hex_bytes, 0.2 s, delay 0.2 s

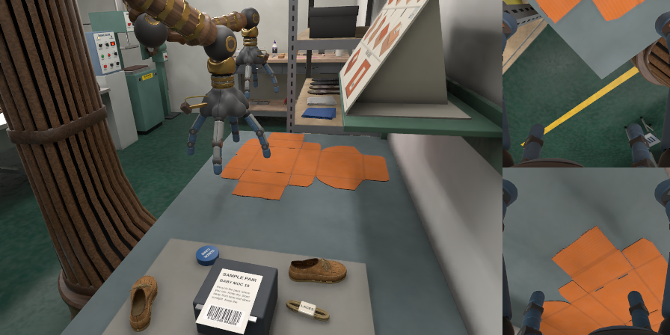R -78 340 808, 0 100 0, 17 0 99, 195, tips 0 -110 179, 109 0 179, 0 109 179, -109 0 179. L -8 292 1392, 0 100 0, -17 0 -99, 195, tips 0 110 179, 110 0 179, 0 -110 179, -110 0 179. Base. Camera 500, -2 44 90, 100 4 0

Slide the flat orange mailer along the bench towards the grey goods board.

8038187F88008008000008008008008008008008008008008008008008027EA7FE80080080000080080080080080080080080080080080080081579D7F5
